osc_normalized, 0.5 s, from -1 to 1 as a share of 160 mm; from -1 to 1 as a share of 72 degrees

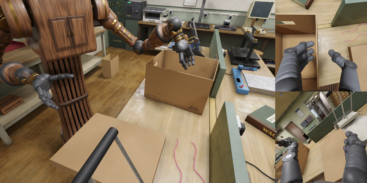R 427 -194 1117, 93 36 -7, 26 -77 -58, 126, tips 0 -76 145, 23 74 147, 0 73 147, -23 74 147. L 647 441 1132, 48 10 -87, 23 -97 1, 40, tips 0 30 145, 23 -28 146, 0 -28 146, -23 -28 147. Camera 1058 -345 1506, -59 58 -56, 68 73 3

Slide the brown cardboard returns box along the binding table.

[0.000, 0.000, 0.000, 0.000, 0.000, 0.000, -1.00, 0.000, 0.000, 0.000, 0.000, 0.000, 0.000, 0.000, 0.000, 0.000, 0.000, 0.000, 0.000, -0.042, 0.065, -0.178, 0.010, -0.005, 0.067, 0.36, 0.000, 0.000, 0.000, 0.000, 0.000, 0.000, 0.000, 0.000, 0.000, 0.000, 0.000, 0.000]
